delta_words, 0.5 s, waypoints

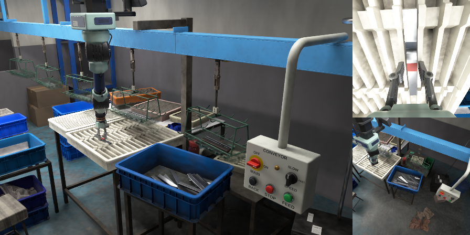R -535 865 2053, 1 100 0, -75 0 -66, 34. Base. Camera 942, 0 33 94, 100 0 0

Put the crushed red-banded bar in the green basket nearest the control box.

R right 0 tipaway 0 close 34 B500500500
